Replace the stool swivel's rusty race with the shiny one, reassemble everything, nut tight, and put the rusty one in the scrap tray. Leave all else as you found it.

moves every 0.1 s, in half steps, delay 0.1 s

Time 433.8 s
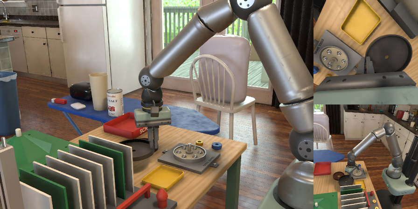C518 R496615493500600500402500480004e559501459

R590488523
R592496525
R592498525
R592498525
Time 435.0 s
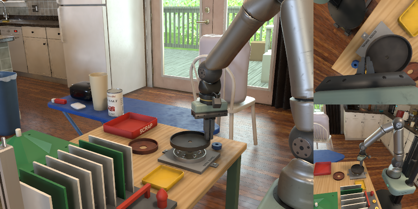C518 R541614504501600500402501480004e580493453

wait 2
R498498500
R496500500
R496504500500500504500
R498508500
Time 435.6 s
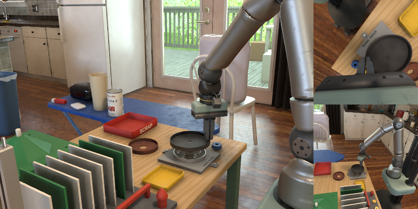C518 R540615505501600500402501480004e580493453

R500508498
R500508498
R500508500
R500508500
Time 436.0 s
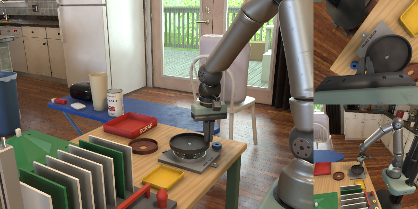C518 R540617504500600500402500480004e579493454

R500506500
R500506500
R500508500
R500508498
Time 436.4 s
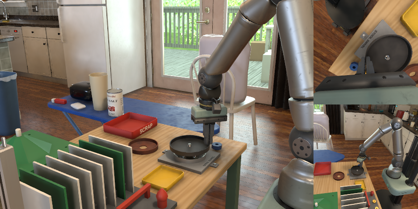C518 R540619505500600500402500480004e578494455

R500508498
R500506500
R500506500
R500506500
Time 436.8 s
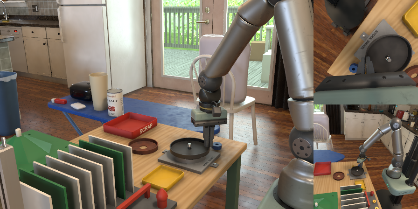C518 R540621504500600500402500480004e577495457

R500504500
hold
hold
R500500500500500498540
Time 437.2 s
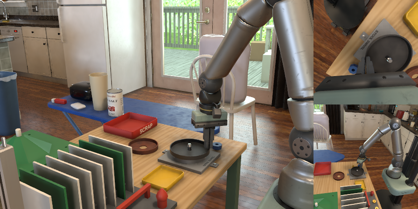C518 R540623504499600500402499480004e576495458

hold
hold
hold
R500498500
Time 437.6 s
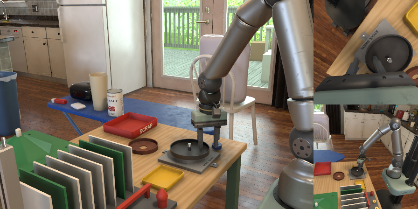C518 R540623504500600500402500480044e576495458

R500486500
R498472506
R493472537500496500500
R487482569500494500500
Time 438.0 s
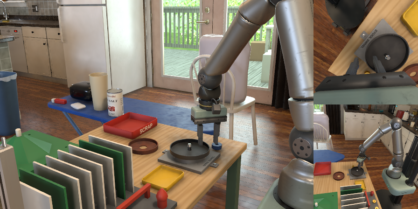C518 R540618506500600500402500480044e577494456

R485496589500494500500
R485510591500494500500
R487536573500494500500
R491552547
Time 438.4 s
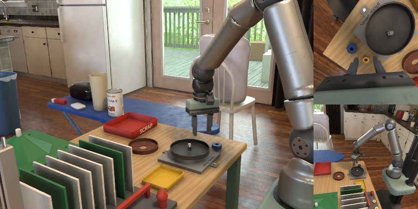C518 R537619525500600500403500475044e573498466

R495538520
hold
R500500500
hold
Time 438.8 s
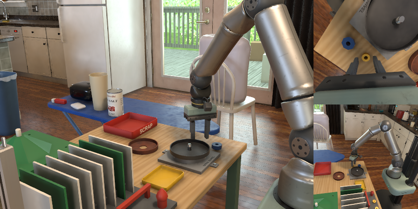C518 R536625529500600500403500474044e569503474

R500502500
R502510500
R502518500
R500522500
R500522500
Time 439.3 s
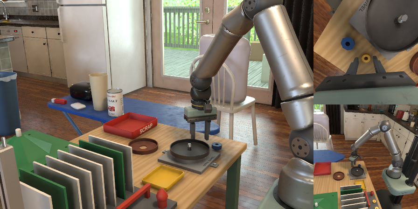C518 R536628529500600500403500474044e569504475

R500514500
hold
R500500500
hold
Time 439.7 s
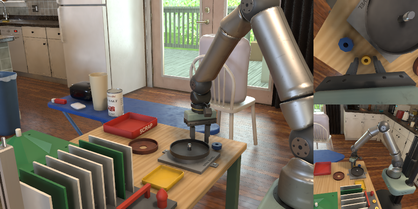C518 R536631529500600500403500474044e568505477

R500500500500498500460
R500500500500498500460
R500500500500500500473
hold
R500496500
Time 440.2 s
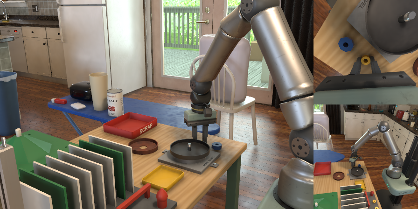C518 R536631529500600500404500473027e568505477

R500482500
R500464498
R497444490500492500500
R490430479500482500500
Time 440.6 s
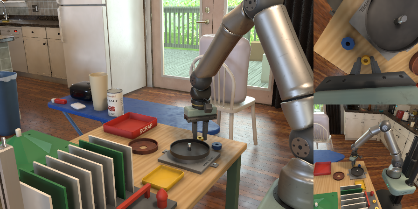C518 R536623528500600500404500471027e570502472

R481436455500464500500
R471454434498446500500
R468476420498438498500
R466492416500438498500
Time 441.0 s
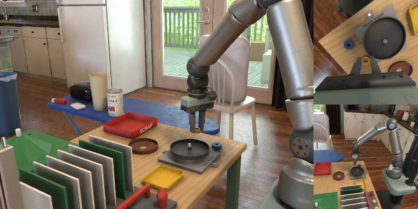C518 R530613515500600500421500439027e575496461

R466498422500444500500
R471502434500454500500
R483512461498474500500
R495520488
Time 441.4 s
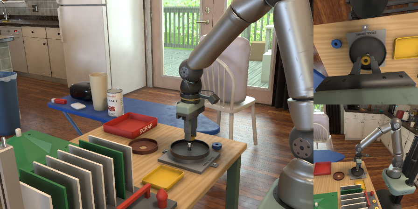C518 R524614501500600500446500416027e575495457

R500514500
R500504500
R500500500
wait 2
R500502500
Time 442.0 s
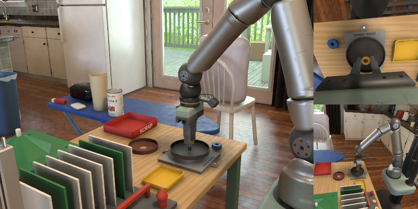C518 R524616501500600500446500416027e574495458

hold
R500506500
R500508500
R500510500
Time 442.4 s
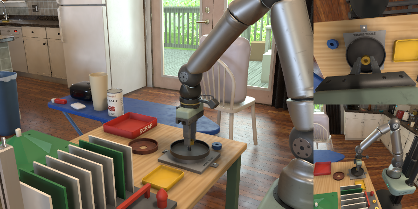C518 R524617501500600500446500416027e574495458

R500510500
R500510500
R500510500
R500510500
